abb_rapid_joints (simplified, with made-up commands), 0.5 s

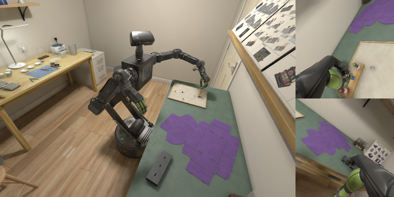R joints -25 68 82 129 93 -111 18, 255 -440 251, 0 0 -100, 100 0 0, 96, tips 15 -12 123, 21 106 124, 4 106 125, -13 107 122, -28 104 102. L joints 95 61 -97 85 96 -50 -7, 571 325 99, 0 0 -100, -88 48 0, 8, tips 15 -35 124, 24 -58 125, 6 -58 125, -10 -41 58, -21 -40 52. Torso joints 357. Base. Camera 588 -1036 835, -32 73 -60, 89 45 6
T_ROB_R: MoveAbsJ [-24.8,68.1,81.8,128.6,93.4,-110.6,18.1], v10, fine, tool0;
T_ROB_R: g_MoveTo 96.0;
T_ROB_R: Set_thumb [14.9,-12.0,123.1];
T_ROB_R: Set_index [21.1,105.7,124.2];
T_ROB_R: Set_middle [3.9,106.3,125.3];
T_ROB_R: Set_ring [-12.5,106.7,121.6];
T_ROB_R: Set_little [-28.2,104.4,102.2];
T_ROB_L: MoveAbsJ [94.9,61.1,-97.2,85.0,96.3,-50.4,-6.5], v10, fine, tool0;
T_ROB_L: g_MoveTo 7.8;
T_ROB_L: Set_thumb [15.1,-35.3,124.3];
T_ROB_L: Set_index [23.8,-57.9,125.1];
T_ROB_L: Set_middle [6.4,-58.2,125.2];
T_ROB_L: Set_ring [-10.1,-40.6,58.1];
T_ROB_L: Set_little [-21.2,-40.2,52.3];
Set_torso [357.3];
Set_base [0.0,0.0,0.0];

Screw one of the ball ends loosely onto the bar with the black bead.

T_ROB_R: MoveAbsJ [-25.5,68.2,82.4,128.5,93.6,-110.4,18.1], v10, fine, tool0;
T_ROB_L: MoveAbsJ [84.2,45.5,-76.6,50.4,116.6,-85.4,-76.3], v300, fine, tool0;
T_ROB_L: g_MoveTo 0.0;
T_ROB_L: Set_thumb [14.9,-44.2,121.3];
T_ROB_L: Set_index [22.9,-54.9,124.4];
T_ROB_L: Set_middle [6.4,-55.1,123.5];
T_ROB_L: Set_ring [-10.1,-42.5,57.5];
T_ROB_L: Set_little [-21.5,-41.2,52.4];
Set_base [-0.2,0.1,0.0];
